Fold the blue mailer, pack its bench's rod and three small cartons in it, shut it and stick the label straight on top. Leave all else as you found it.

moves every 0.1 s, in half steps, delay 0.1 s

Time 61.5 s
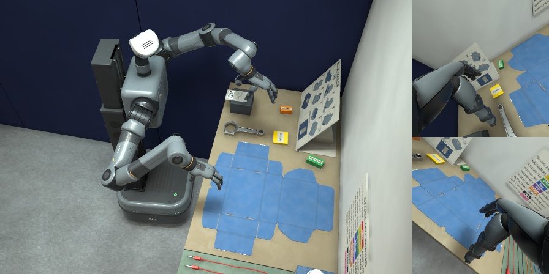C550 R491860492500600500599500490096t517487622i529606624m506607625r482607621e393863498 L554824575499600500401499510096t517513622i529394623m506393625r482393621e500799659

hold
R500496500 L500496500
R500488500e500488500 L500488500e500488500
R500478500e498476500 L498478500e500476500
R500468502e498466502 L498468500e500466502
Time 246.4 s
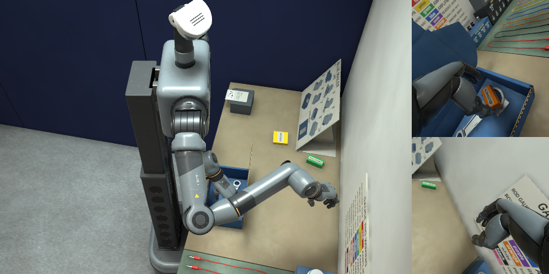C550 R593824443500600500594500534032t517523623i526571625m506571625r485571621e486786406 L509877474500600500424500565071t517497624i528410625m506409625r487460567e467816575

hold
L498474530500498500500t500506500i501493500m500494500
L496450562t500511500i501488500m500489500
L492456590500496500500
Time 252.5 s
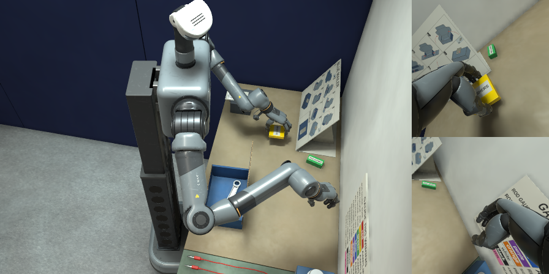C550 R593824443500600500594500534032t517523623i526571625m506571625r485571621e486786406 L574880574500600500403500522067t517493624i528410625m506410624r487459558e490793632

L402480457500518500500m500509500r500499499e452482514
L404482457500518500500
L404482457500518502500
L404484457500518502500
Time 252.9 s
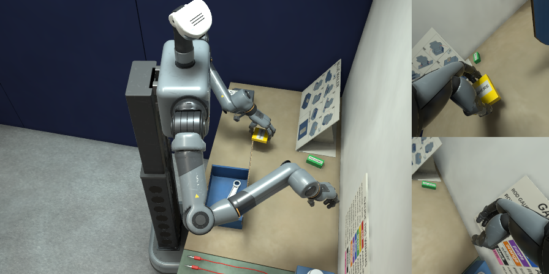C550 R593824443500600500594500534032t517523623i526571625m506571625r485571621e486786406 L553875565501600500406501535067t517493624i528410625m506410625r487458557e479789635

L404484457500518500500
L404482455500522500500e462482506
L410484458500526502500e480480510
L426486460500532502500e496482510
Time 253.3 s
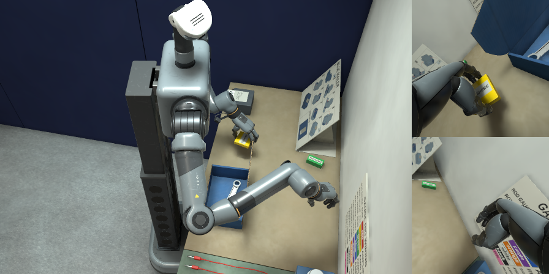C550 R593824443500600500594500534032t517523623i526571625m506571625r485571621e486786406 L532871555500600500413500549067t517493624i528410625m506410625r487458557e469786636

L444490464500536500500e512486512
L460494468500536500500e528490512
L472496472500536502500
L478496474498538502500
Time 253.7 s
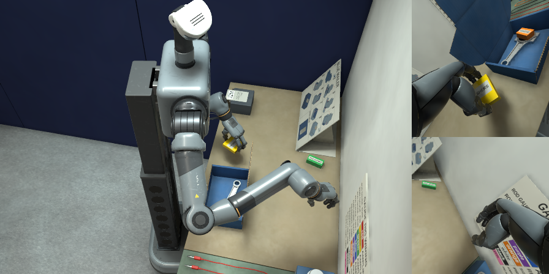C550 R593824443500600500594500534032t517523623i526571625m506571625r485571621e486786406 L520869547500600501431500572067t517493624i528410625m506410625r487458557e473783639

L484498476498538500500
L488498478500536500500
L488498474500536500500
L488498470500536502500
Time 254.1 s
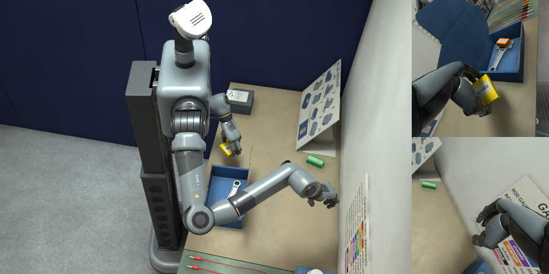C550 R593824443500600500594500534032t517523623i526571625m506571625r485571621e486786406 L517869542501600500451500587067t517493624i528410625m506410625r487458557e481782640

L488498464500536502500
L486498456500536500500
L482498446500536500500
L478498436500536502500
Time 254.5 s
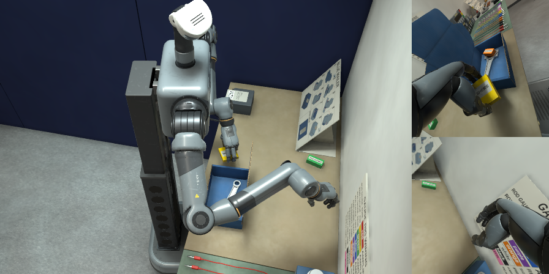C550 R593824443500600500594500534032t517523623i526571625m506571625r485571621e486786406 L514869534501600500476500597067t517493624i528410625m506410625r487458557e495783638

L474498422500536502500
L473498408500536500500
L471498400500536500500
L469500398500534500500e579540404
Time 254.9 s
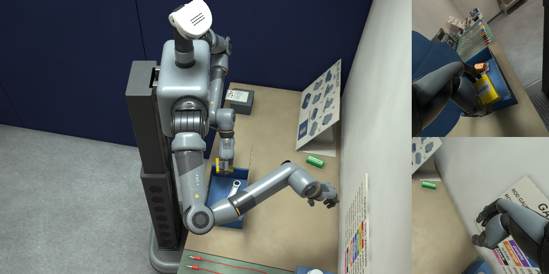C550 R593824443500600500594500534032t517523623i526571625m506571625r485571621e486786406 L509869516501600500503500600067t517493624i528410625m506410625r487458557e511792627

L474498420500526502500
L488498462
hold
hold
